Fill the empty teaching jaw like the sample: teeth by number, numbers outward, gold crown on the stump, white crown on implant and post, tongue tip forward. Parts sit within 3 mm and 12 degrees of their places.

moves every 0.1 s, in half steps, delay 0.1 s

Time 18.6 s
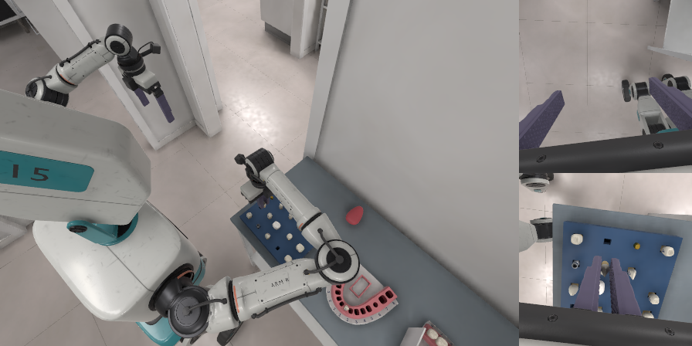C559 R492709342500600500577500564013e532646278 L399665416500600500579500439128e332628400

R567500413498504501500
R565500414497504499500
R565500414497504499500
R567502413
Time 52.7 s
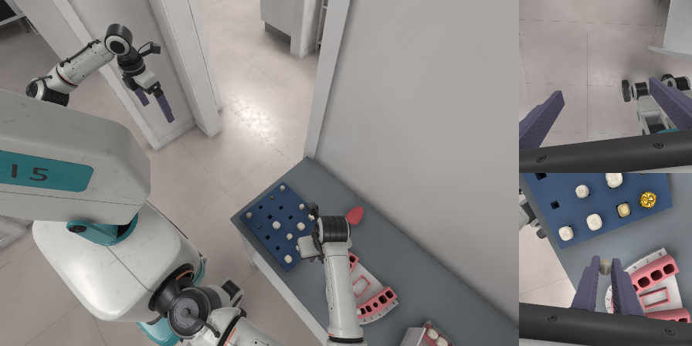C559 R532708295499600500599501517017e525649221 L399665416500600500579500439128e332628401

R558504429499524498500
R550508439497524499500
R538512455497526499500
R525516472499524498500
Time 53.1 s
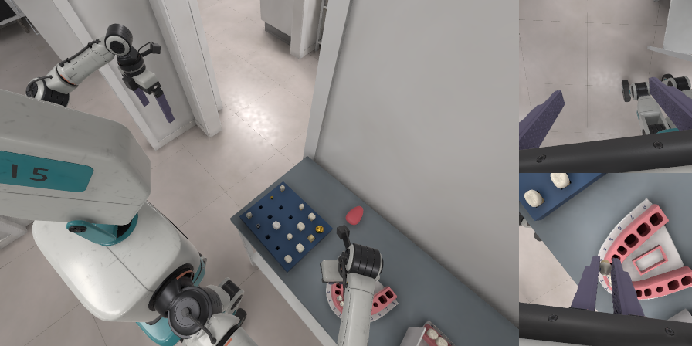C559 R545709280499600500600501499017e518651210 L399665416500600500579500439128e332628401

R513510486499514498500
hold
hold
hold
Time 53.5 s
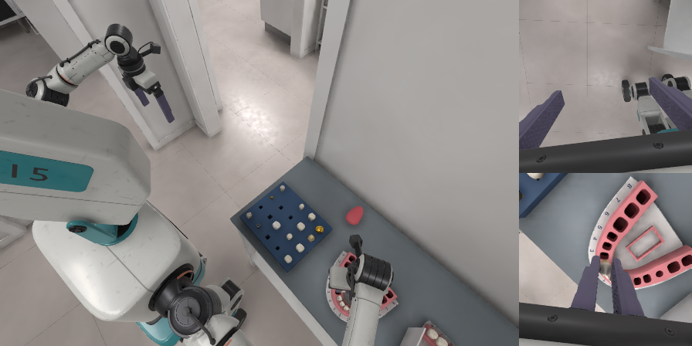C559 R549711276500600500599500487017e516651209 L399665416500600500579500439128e332628401

hold
R497518499e497506495
R496534498502500499500e492508493
R498538497e492504493
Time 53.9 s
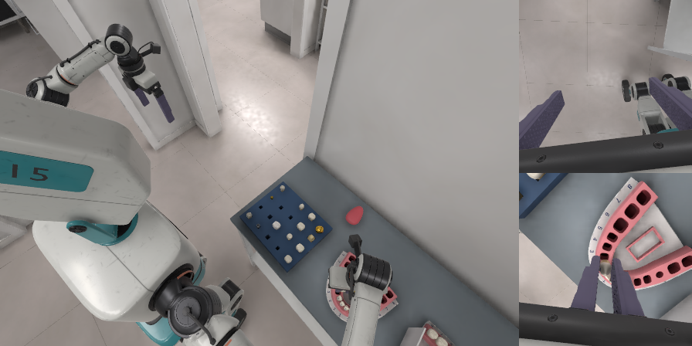C559 R548713276500600500599500487017e516652208 L399665416500600500579500439128e332628401

R499536498e496500498
R500534500e498500501
R500530500e498502501
R500522500
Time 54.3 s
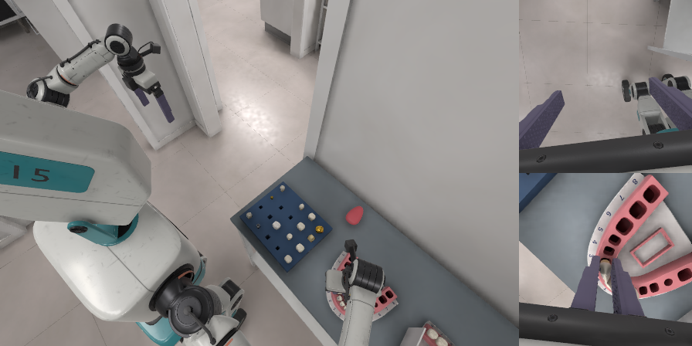C559 R548721275500600500599500487017e516652207 L399665416500600500579500439128e332628401

R500516500
hold
hold
hold
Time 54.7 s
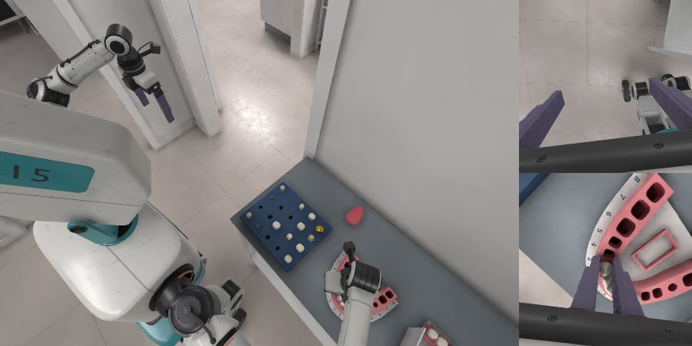C559 R548724275500600500599500487017e516652208 L399665416500600500579500439128e332628401

R500502500500500500510
R500502500500500500507
hold
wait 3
R500490500
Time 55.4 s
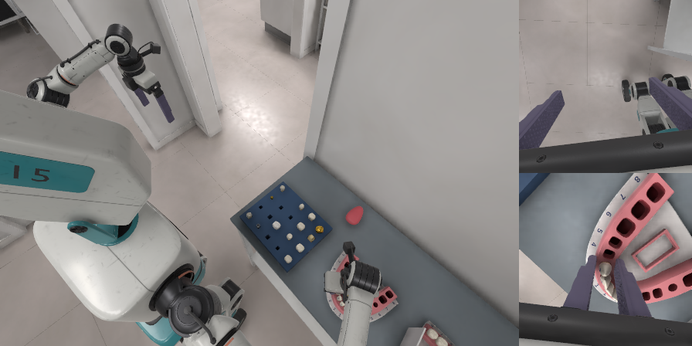C559 R548724275500600500599500487027e516652208 L399665416500600500579500439128e332628401

R500470500
R496456516501494502500
R489454541500484500500
R480466565500476500500
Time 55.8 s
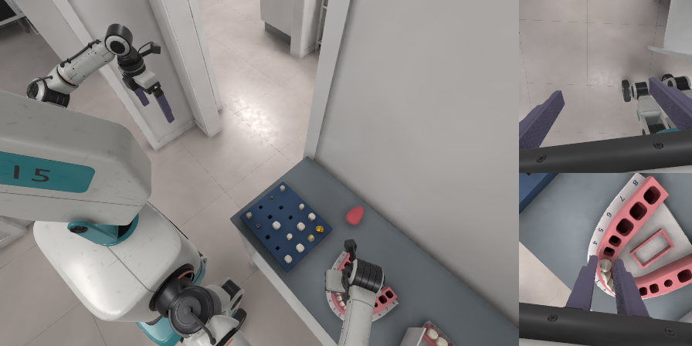C559 R548719277500600501599500489024e516652208 L399665415500600500579500439128e332628401

R474484582498474501500
R473496592498474501500e545486573
R472500595500472500500e541482575 Le497498499
R472500595503472501500e536486578
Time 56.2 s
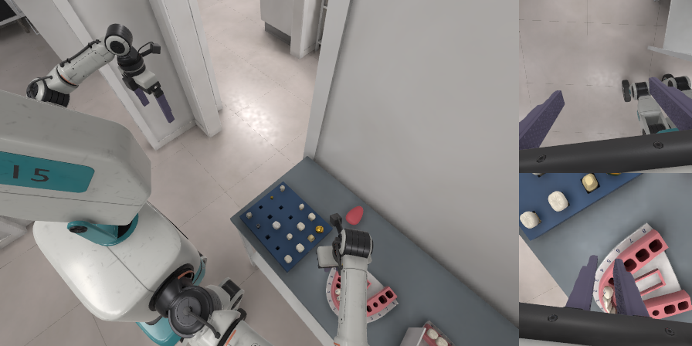C559 R543714294500600500600500508024e525650221 L399665416500600500579500439128e332628401

R472498595503474501500e531490581
R471500593500474500500e527488586
R469500594500472500500e522490589
R470500596503472501500e515492593
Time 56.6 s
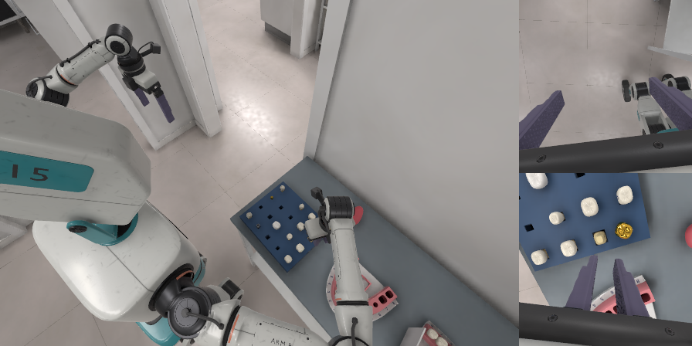C559 R536714315500600499596501529024e532647240 L399665416500600500579500439128e332628400

R472502595503474501500e508492590
R472502588502474499500
R475502581502472499500
R480508565502472499500
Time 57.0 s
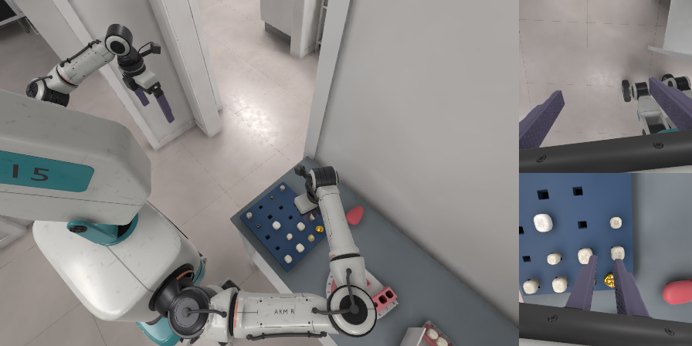C559 R530714335499600500588501548024e535645261 L399665416500600500579500439128e332628400

R485512546503472501500
R493510527503480501500
hold
R501500502500498500500
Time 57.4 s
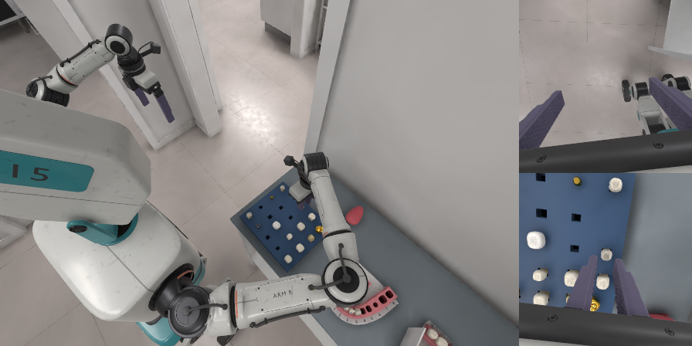C559 R527716346499600500577501564024e534646271 L399665416500600500579500439128e332628400

hold
R500500500
R499510498
R499524498501500497500
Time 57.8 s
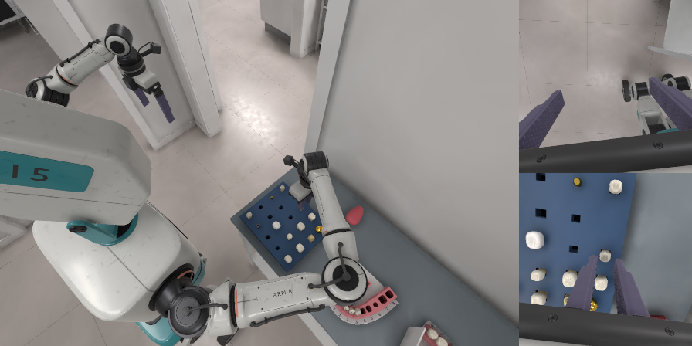C559 R527716346499600500576501565024e534646272 L399665416500600500579500439128e332628400

R499532498
R500530500
R500526500
R498518501
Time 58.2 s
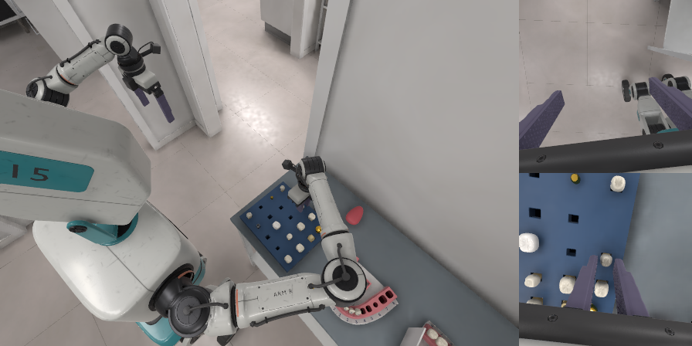C559 R526722346500600500576500565024e534649272 L399665416500600500579500439128e332628400

R500510500
R500506500
R500502500
hold
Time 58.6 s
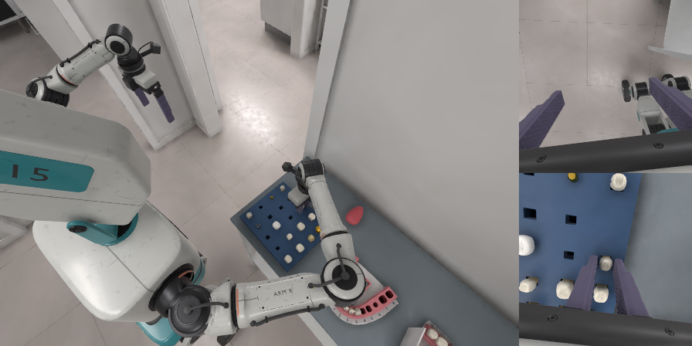C559 R526725346500600500576500565024e534650272 L399665416500600500579500439128e332628400

R500500500500500500489
hold
hold
hold
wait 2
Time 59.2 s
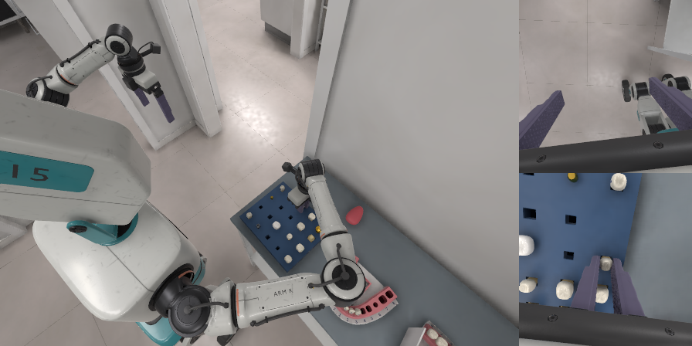C559 R526725346500600500576500565017e534650272 L399665416500600500579500439128e332628400

hold
R500500500500500500495
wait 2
R500478500
R502452499500498500500
R506432490500490500500
R509426476500482500500
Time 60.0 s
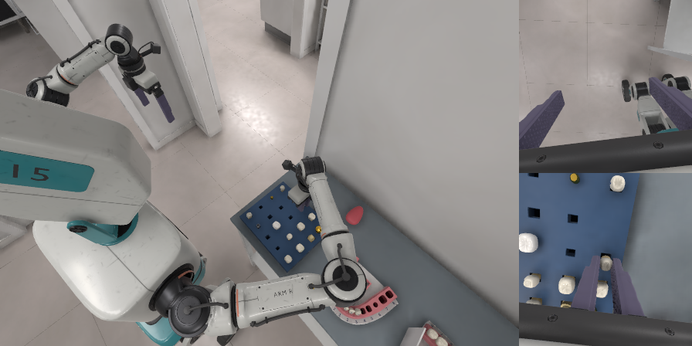C559 R527720346500600500576499565017e534648271 L399665416500600500579500439128e332628400

R524444449498476501500
R536468423498472501500
R541486411498470501500e501496414
R542496409500470500500e496500412
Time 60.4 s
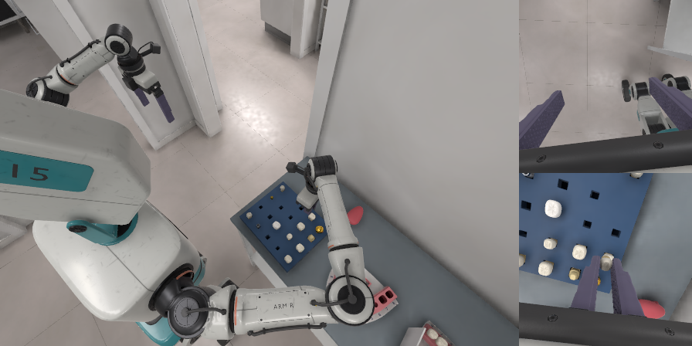C559 R531708336500600500563500578017e534645260 L399665416500600500579500439128e332628400

R542500409500470500500
R544500408498470501500
R544500408498472501500
R544500408497472499500
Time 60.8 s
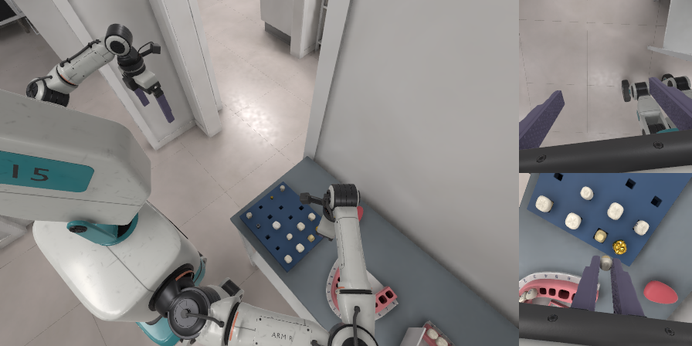C559 R541707315500600501543499590017e532646240 L399665416500600500579500439128e332628400

R542500409499470498500
R542500409499470498500
R545500409498470501500
R545500409498470501500
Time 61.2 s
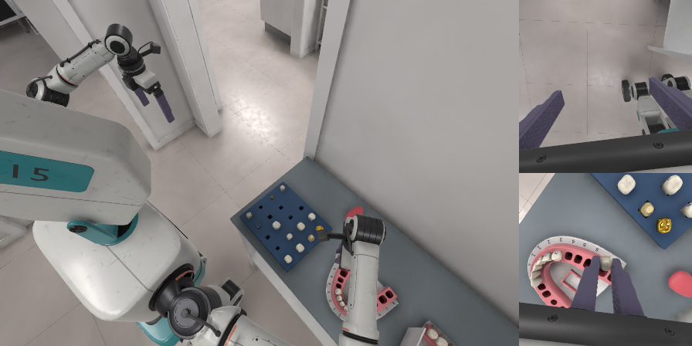C559 R550707295500600501522499597017e526649223 L399665416500600500579500439128e332628400

R544502408499472498500
R542502409499472498500
R540504417497470499500
R534508427497470499500
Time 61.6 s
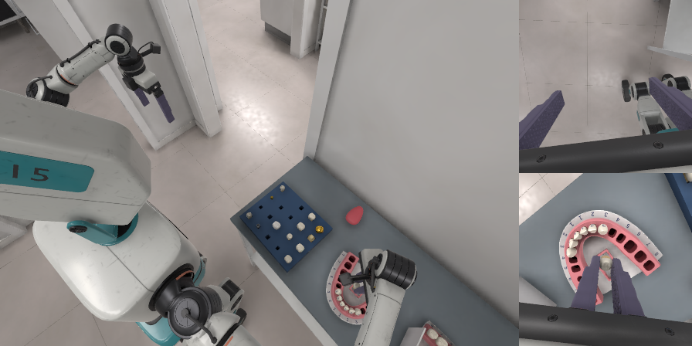C559 R560708274500600501500499600017e519651212 L399665416500600500579500439128e332628400

R524514447499470498500
R516516468500472500500
R507510484500484500500
hold
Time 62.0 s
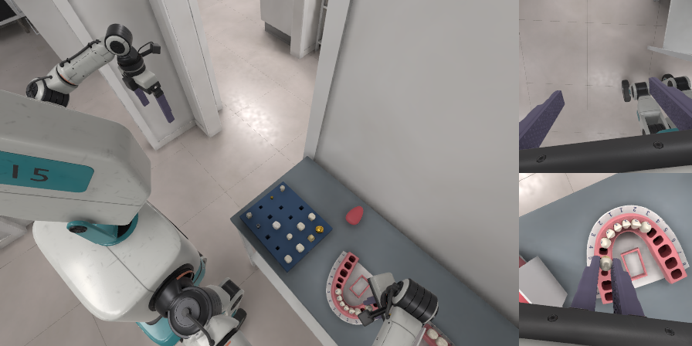C559 R565710262499600500478500597017e515652207 L399665415500600500579500439128e332628400

R500500500
hold
R501502502
R499516503500498500500
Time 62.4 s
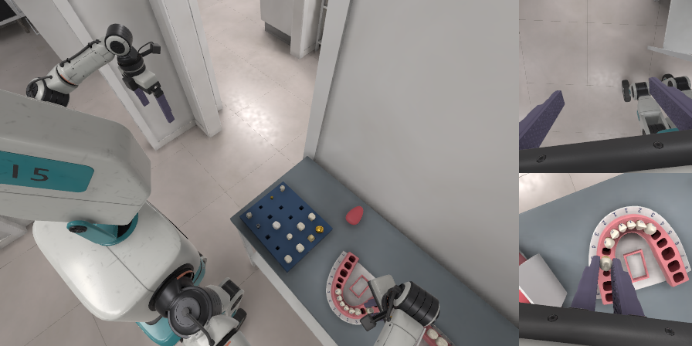C559 R566711262500600500476500597017e515652207 L399665416500600500579500439128e332628400

R499532503
R500540500499500498500
R500540500
R500534500
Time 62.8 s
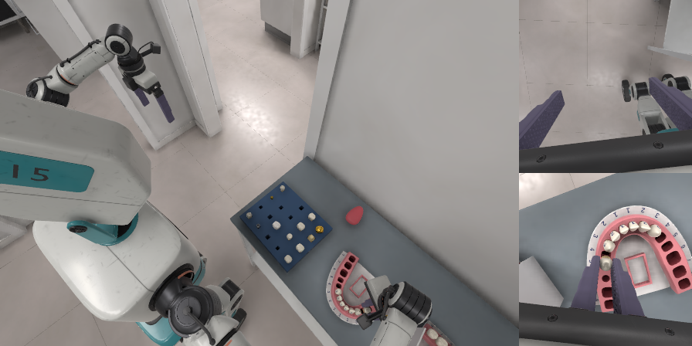C559 R566718262500600500475500597017e515652207 L399665416500600500579500439128e332628400

R500528500
R500522500
R500516500
R500508500
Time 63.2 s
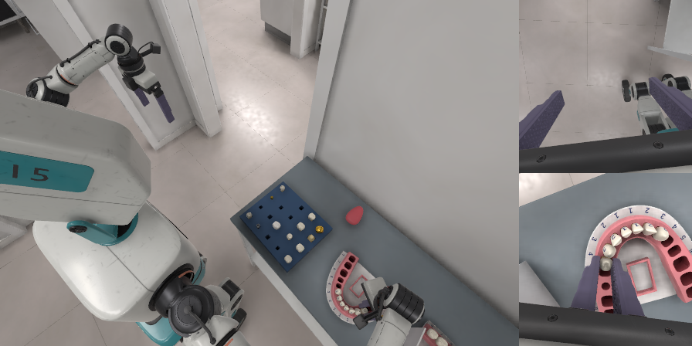C559 R566724262500600500475500597017e515652207 L399665416500600500579500439128e332628400

hold
hold
R500500500500500500510
R500500500500500500507
hold
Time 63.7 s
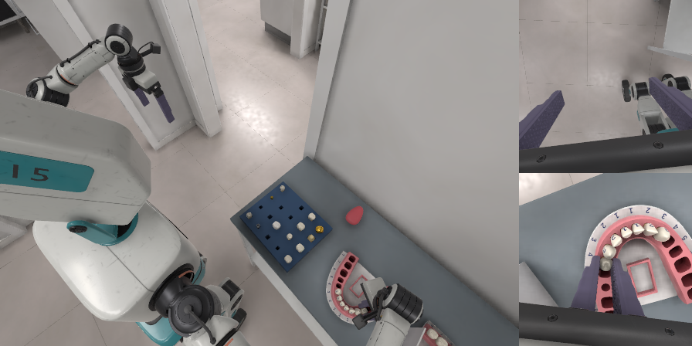C559 R566724262500600500475500597017e515652207 L399665416500600500579500439128e332628400

hold
R500486500e499506503
R500464500500502500500e498506501
R490452519500508500500
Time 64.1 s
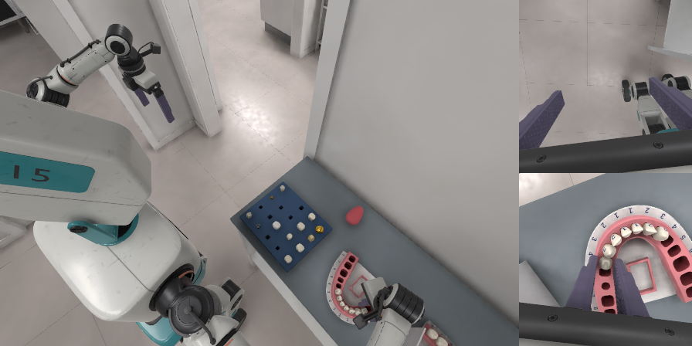C559 R566722262500600500476500597024e515652207 L399665416500600500579500439128e332628400

R474456550501518502500
R460472574499524503500
R452488588498526501500
R448498595500526500500
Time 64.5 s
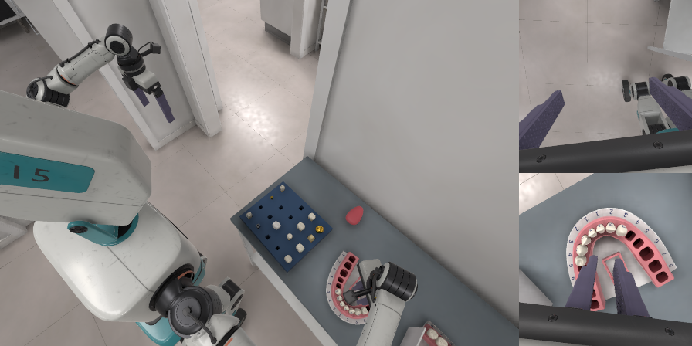C559 R559714274500600500490500599024e518652210 L399665416500600500579500439128e332628400

R447500596500526500500e534490550
R447502596501526502500e533484557 Le500496500
R448502595501526502500
R450498594503526501500
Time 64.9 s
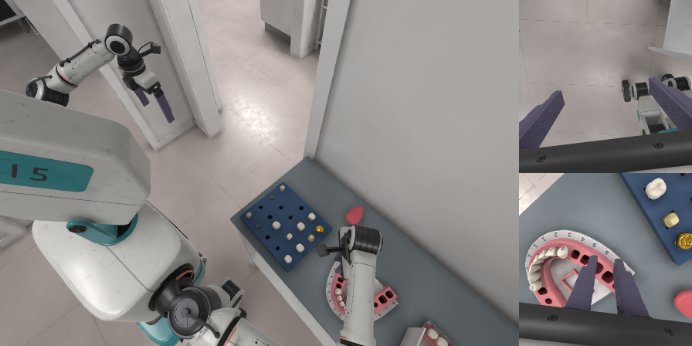C559 R548714295500600499510501600024e526650222 L399665416500600500579500439128e332628400

R447500596503526501500
R447500596500526500500
R448500595500526500500
R448500595501526502500
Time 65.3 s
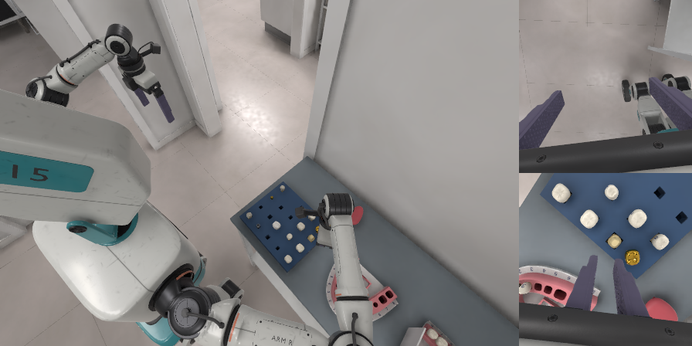C559 R536714316500600499529501596024e532647239 L399665416500600500579500439128e332628400

R448500595503526501500e509488592
R448500595503526501500e502486596
R448500595502526499500e496492597
R448500595502526499500e489492597
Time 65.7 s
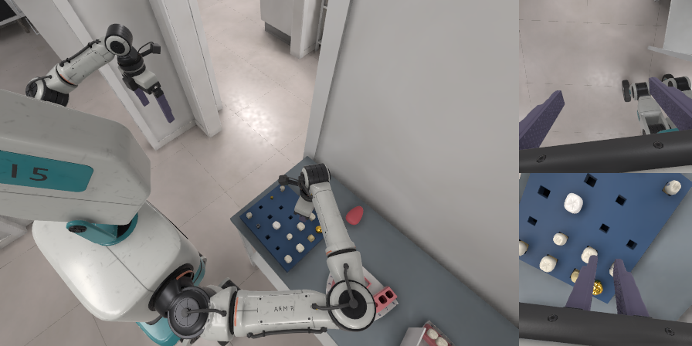C559 R525714337500600499548501588024e535645260 L399665416500600500579500439128e332628400

R448500595501524502500
R450500589501524502500
R453504583502526499500
R463508568502526499500
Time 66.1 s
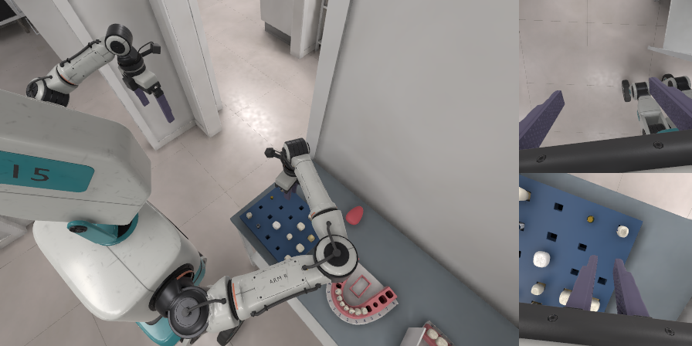C559 R514714358499600499564501577024e531644282 L399665416500600500579500439128e332628400

R474512550502526499500
R485510530502520499500
hold
R501500502503502501500
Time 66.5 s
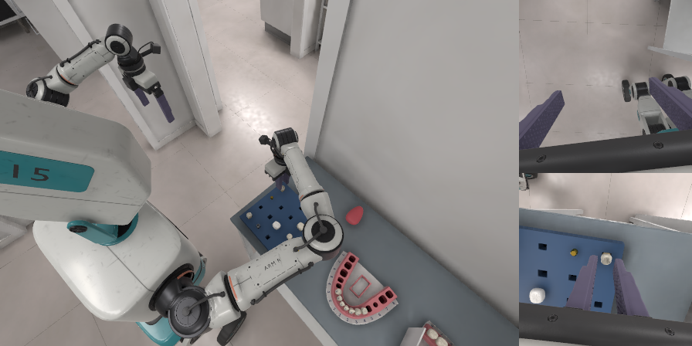C559 R508716367500600499576500565024e526645294 L399665416500600500579500439128e332628400

hold
hold
R500518500
R500534500
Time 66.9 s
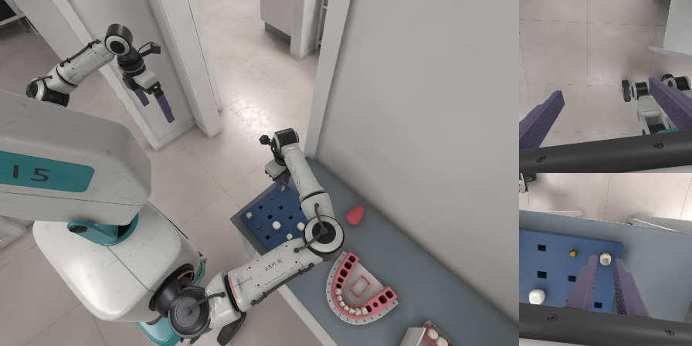C559 R509716367500600501576500565024e526645294 L399665416500600500579500439128e332628400

R502536499
R501528502
R500522500
R500516500
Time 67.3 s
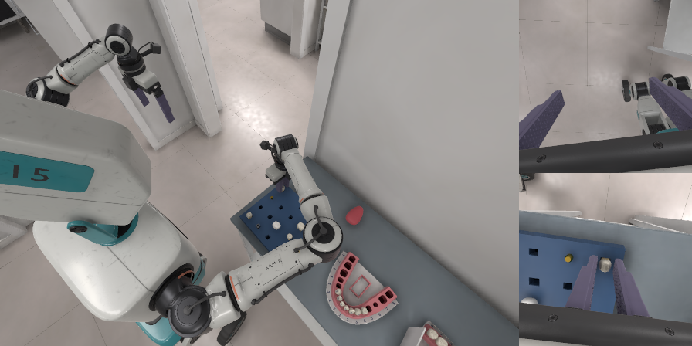C559 R509723367500600500576500565024e526648294 L399665416500600500579500439128e332628400

hold
R500502500
R500500500500500500489
hold
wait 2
